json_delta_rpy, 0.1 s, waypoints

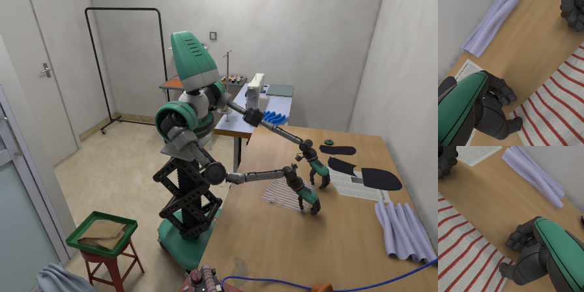R 673 -151 819, 1 1 -100, 100 5 1, 30, tips 15 25 124, 21 69 126, 4 70 126, -12 70 121, -28 72 110. L 707 49 819, 1 0 -100, -91 42 -1, 29, tips 15 -24 124, 21 -68 126, 4 -69 126, -13 -69 122, -27 -72 109. Base. Camera 616 -1192 1731, -30 81 -51, 94 34 -1

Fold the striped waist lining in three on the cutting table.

{"right": {"position": {"x": -0.1, "y": -0.3, "z": -2.9}, "rotation": {"roll": 0.2, "pitch": -0.5, "yaw": -0.4}, "grip": 0.30, "thumb": {"thumb_x": -0.4, "thumb_y": -0.1, "thumb_z": 0.7}, "middle": {"middle_x": 0.0, "middle_y": -0.1, "middle_z": 0.0}, "ring": {"ring_x": 0.0, "ring_y": 0.8, "ring_z": 0.0}, "little": {"little_x": 0.1, "little_y": -0.2, "little_z": 0.0}}, "left": {"position": {"x": 0.2, "y": 0.2, "z": -3.5}, "thumb": {"thumb_x": -0.1, "thumb_y": 0.1, "thumb_z": -0.1}, "index": {"index_x": 0.0, "index_y": 0.6, "index_z": -0.3}, "middle": {"middle_x": 0.0, "middle_y": -0.2, "middle_z": 0.1}, "ring": {"ring_x": 0.0, "ring_y": 0.1, "ring_z": 0.0}, "little": {"little_x": 0.1, "little_y": 0.2, "little_z": 0.0}}, "base": {"forward": -0.2, "left": 0.0, "turn_left": 0.0}}
